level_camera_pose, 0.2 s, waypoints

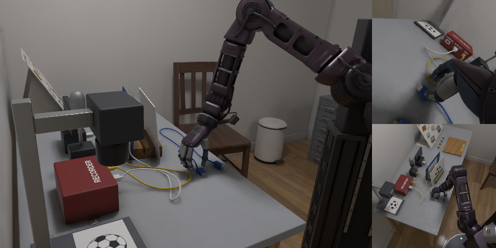R 51 413 778, 9 99 -12, -81 0 -59, 32, tips 13 17 104, 18 62 106, 3 62 105, -10 62 102, -23 64 92. Base. Camera 445, 1 35 94, 100 -4 0
R513603444509599488419500441032t500500500i500500500m500500500r500500500l500500500 B500500500

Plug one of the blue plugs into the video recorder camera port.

R515602448509599488419500441032
